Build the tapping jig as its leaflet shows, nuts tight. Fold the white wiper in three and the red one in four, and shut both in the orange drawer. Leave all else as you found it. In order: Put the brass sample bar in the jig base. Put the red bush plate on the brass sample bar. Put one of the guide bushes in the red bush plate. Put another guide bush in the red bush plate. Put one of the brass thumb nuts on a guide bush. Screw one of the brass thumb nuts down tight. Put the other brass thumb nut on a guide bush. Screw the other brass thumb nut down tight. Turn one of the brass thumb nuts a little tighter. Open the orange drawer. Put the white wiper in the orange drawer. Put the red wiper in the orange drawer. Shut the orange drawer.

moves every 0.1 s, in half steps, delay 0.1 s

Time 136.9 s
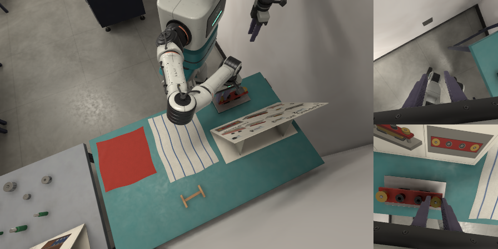C568 R541710367500600500404500472029e494623313 L588697461499600500507500400046e602628535

R498500502500604500500
R498500502502602500500e496498499
R498500502502602500500
R498500502500604500500
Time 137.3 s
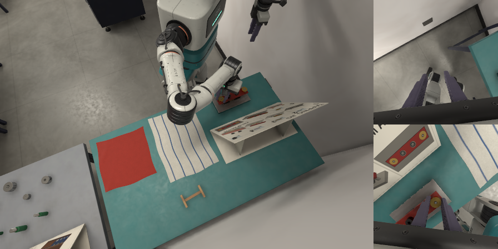C568 R541710367500600500413500549029e494622313 L588697461500600500507500400046e602628535

R500500502500604500500e500498500
R500500502500604500500
R500500502500604500500
R500500500500604500500e500498500
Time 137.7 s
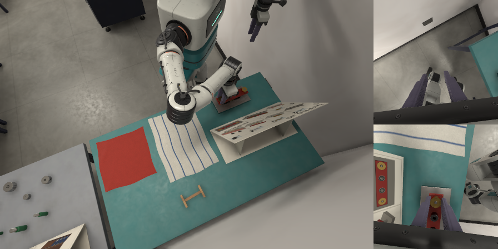C568 R541710367500600500474500596029e494623313 L588697461500600500507500400046e602628535

R498500500500606500500
R500500500500606500500
R500500500500604500500e500496502
R502500500500604500500
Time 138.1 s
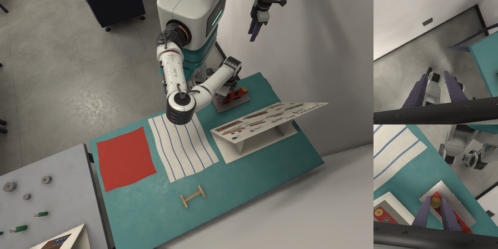C568 R541711368500600500551500586027e494623313 L588697461500600500507500400046e602628535

R500500500498606500500
R500500500498608500500
R500500500500606500500e500498500
R500500498500598500511
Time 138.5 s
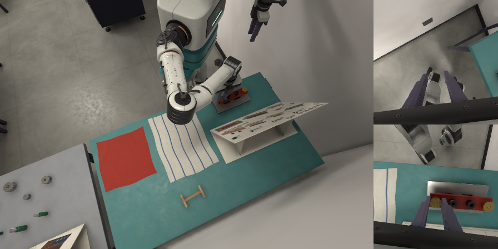C568 R541711368500600500597500524029e494623313 L588697461500600500507500400046e602628535

R500500498500562500500
hold
hold
hold
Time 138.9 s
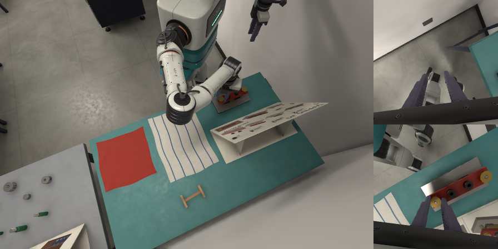C568 R541710367500600500598500478034e493623313 L588697461500600500507500400046e602628535

hold
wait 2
R511472506500496500500
R520450510500488500500
R518462508500478500500
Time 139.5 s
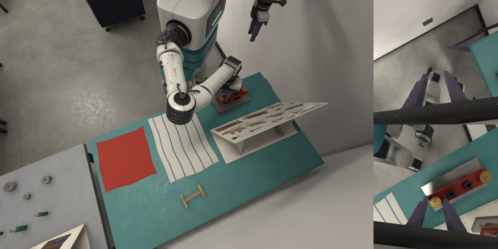C568 R542708368500600500598500479040e494622313 L588697461500600500507500400046e602628535

R513484505500470502500
R511494504500466500500
R511496506500464500500e513492505
R511496506500464500500e516488509
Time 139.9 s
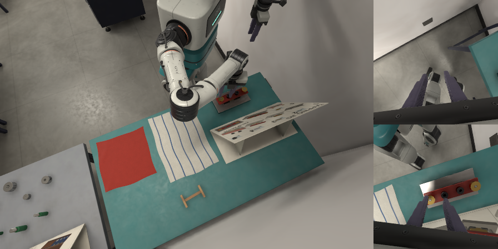C568 R546703369500600500600500500040e497619314 L588697461500600500507500400046e602628535

R513496505500464500500e513498503
R513498505500464500500e513502501
R513500505500466500500e515498505
R514498507500466500500
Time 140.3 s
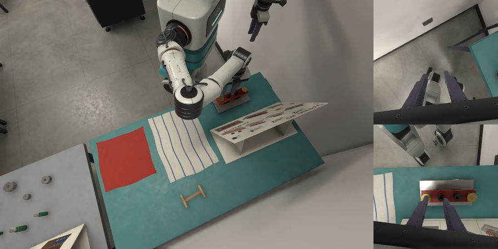C568 R548702371499600500596500528040e500618316 L588697461500600500507500400046e602628535

R516498507500466500500
R516500507500466498500
R516502507500464498500
R516500507500464500500
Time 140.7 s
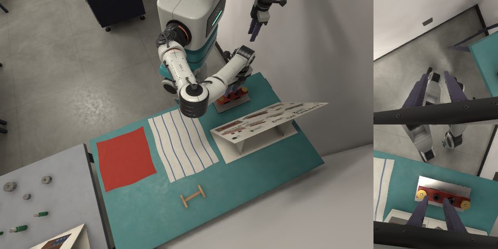C568 R552702372500600500585500552040e504618317 L588697461500600500507500400046e602628535

R516500507500466500500
R518500507500466500500
R518500508502464500500
R516500509502464500500
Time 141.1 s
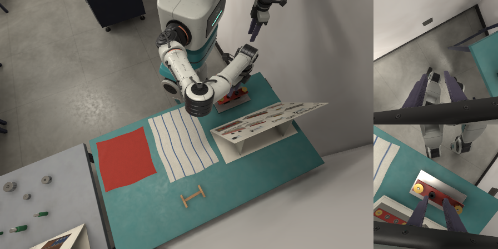C568 R556702374500600499568501574040e508618318 L588697461500600500507500400046e602628535

R516500507500466500500e516496507
R516500507500466500500e516494509
R518500507500466500503
R516500507500464498500
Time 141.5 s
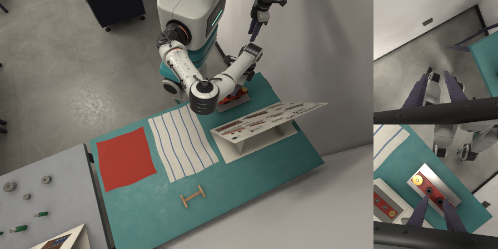C568 R559702375499600500545500589040e512618320 L588697461500600500507500400046e602628535

R516500507500464498500
R516500509500466500500
R518500508500466500500
R518500508500466500500
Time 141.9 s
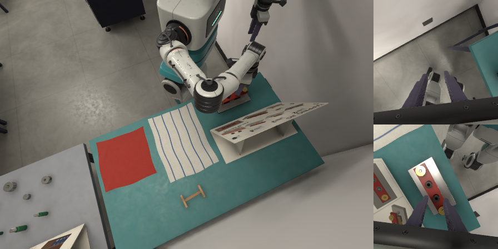C568 R563702377500600500519500598043e515619321 L588697461500600500507500400046e602628535

R516502507500464500500
R516502507502464500500
R516500507502466500500
R516500507500466500500
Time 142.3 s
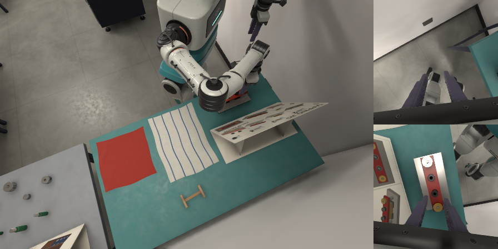C568 R567702379500600500491500600043e519620323 L588697461500600500507500400046e602628535

R518500507500466500500
R518500508500464500500e514496509
R516500509500464498500
R516500507500466498500
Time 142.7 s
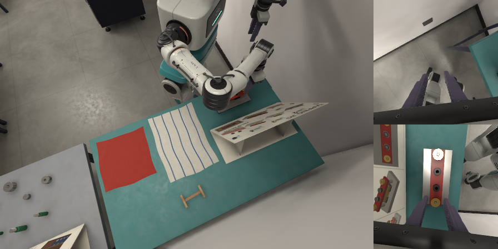C568 R571702380499600500465500594043e522621325 L588697461500600500507500400046e602628535

R516500507500468500500
R509500504500480500500
hold
hold
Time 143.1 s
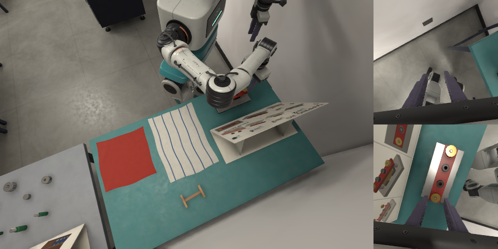C568 R574702382500600500445500583043e525621326 L588697461500600500507500400046e602628535

R500516498500508500500
R500532498500514500500
R500536500500514500500
R500532500500514500500
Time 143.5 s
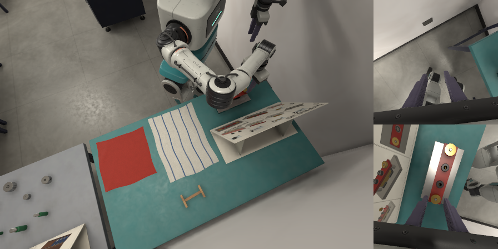C568 R573706381500600500449500586043e525623326 L588697461500600500507500400046e602628535

R500520500
hold
hold
R500500500500500500460
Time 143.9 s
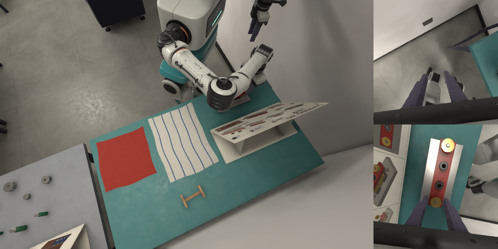C568 R573710382500600500455500589043e526625326 L588697461500600500507500400046e602628535

R500500500500500500460
R500500500500500500460
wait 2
R500500500500500500490
R500500500500500500490
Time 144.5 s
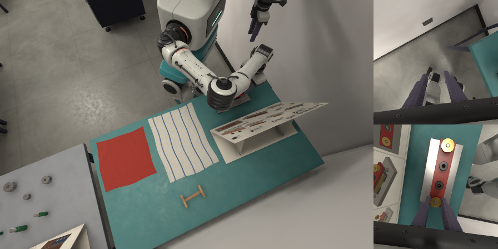C568 R573710382500600500455500589029e526625326 L588697461500600500507500400046e602628535

R500500500500500500490
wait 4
R500500500500542500500
R500500500500582500500
R500500500500594500500e500490502
R500500500500594500490
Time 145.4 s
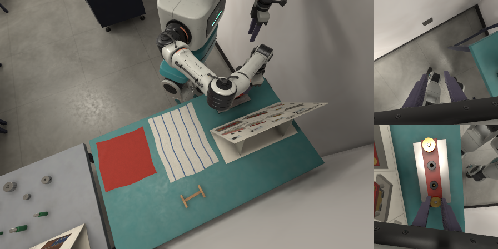C568 R573710382500600500493500600027e526625326 L588697461500600500507500400046e602628535

R500500500500596500490
R500500500500596500490
R500500500500596500500e498490500
R500500500500598500500
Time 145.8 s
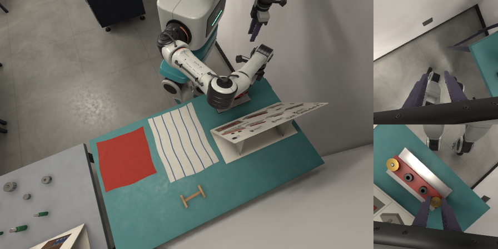C568 R573710382500600500560500580028e526624326 L588697461500600500507500400046e602628535

R500500500500600500490
R500500500500598500490
R500500498498596500490
R500500498498590500511e500490502
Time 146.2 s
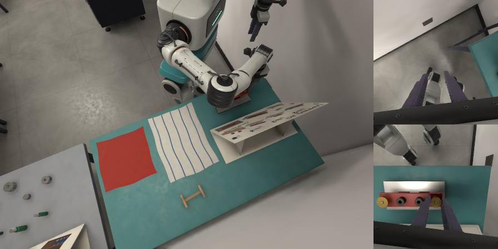C568 R573710382500600500598500518028e526622327 L588697461500600500507500400046e602628535

R500500500500556500500
R500498502500520500500
hold
R500500500
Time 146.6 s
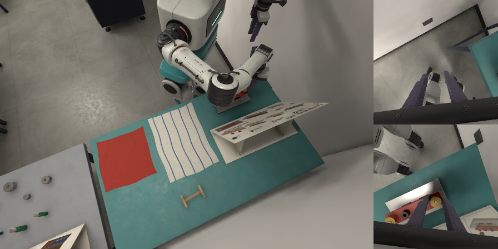C568 R573710381500600500599500483040e526621327 L588697461500600500507500400046e602628535

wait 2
R489470494500496500500 L500500500500486500500
R478444490500490500500 L500500500500472500500
R475456489500478500500 L500500500500466498500
R480480490500470502500 L500500500500466498500
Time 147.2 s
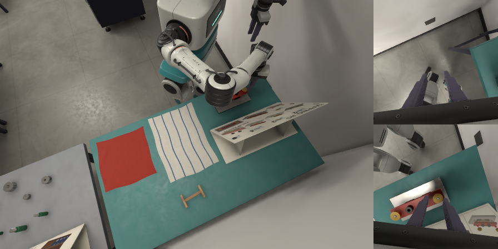C568 R571704380500600500599500487040e523618326 L588697461499600500518500402046e602628535

R481490490500466502497 L500500500500468500500
R477492488500466500500 L500500500500468502500
R473494487500466500500e475494489 L500500500500468500500
R473496487500466500500 L500502500500468500500
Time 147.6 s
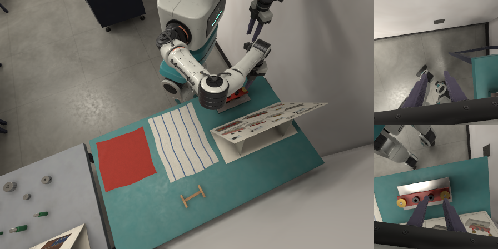C568 R566700378500600500599500512040e518617323 L588697461500600500543500410046e602628535

R473496487500466500500 L500502500500466500500
R470496486500466500500 L500500500500466500500
R470498486500466502500 L500500500500468500500
R470498486500466502497 L500500500500468500500e498490502
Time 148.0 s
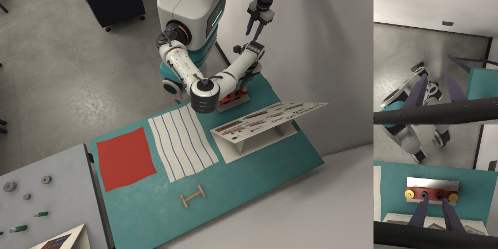C568 R560699375501600500593499538037e511617319 L588697461500600500564500424046e602628535

R470498486500466500500 L500500500500468500500
R470496486500466500500 L498500500500468500500
R470496486500466500500 L498500500500468500500
R473496487500466500500 L500500500500470500500
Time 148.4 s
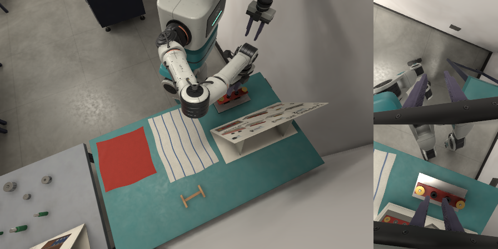C568 R553699372500600500579500561034e504619316 L588697461500600500582500442046e601627535

R473496487498466500500 L500500500500482500500
R470498486498466500497 L500500500500494500500
R470498486500466500500
R470496486500466502500
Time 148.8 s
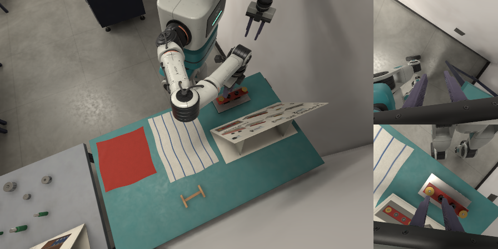C568 R547698369500600500560500580034e496620314 L588697461500600500589500455046e601627535

R470496486500466502500e464504493
R473498487500468500500e464502495
R482500493500482500500
hold
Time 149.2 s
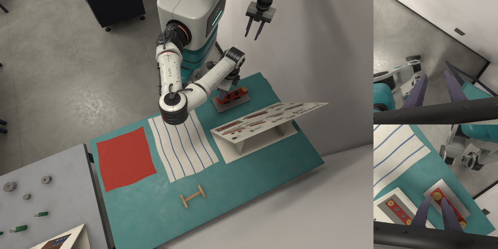C568 R540697366500600500537500593031e488622312 L588697461500600500589500455046e601627535

L502502500
hold
hold
hold
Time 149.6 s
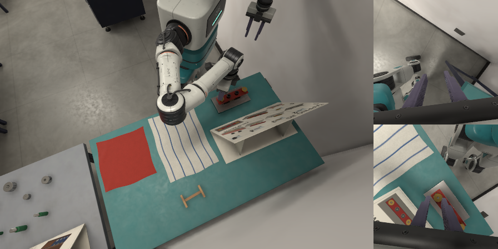C568 R540697366500600500536500593031e487622312 L588697461500600500589500455046e602627535

B498500502
R500500500500498500500 B492500507
B483500516
B474499524
R498498502 L496498503 B467499532
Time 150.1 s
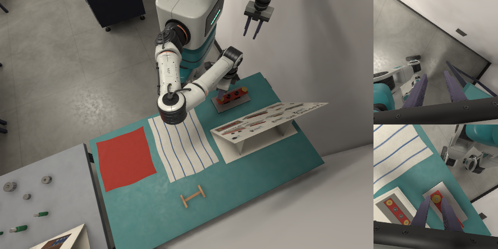C568 R539698368500600500532500595031e487622314 L585698465500600500590500457046e596627539

B460499539
B453498545
L498500502 B447497550
B442497556
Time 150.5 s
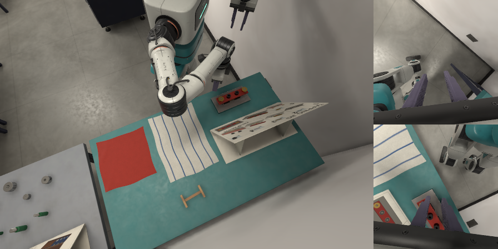C568 R532697381500600500521500598031e487622321 L566697482500600500595500468046e569627558

R500500500 B438497560
B435497563
B433496564
B432496565
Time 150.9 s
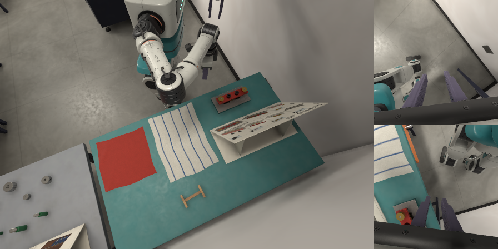C568 R518697399500600500503500600031e485622331 L533697505500600500599500485046e522627579

B432496565
B433496564
B435496562
B439496559
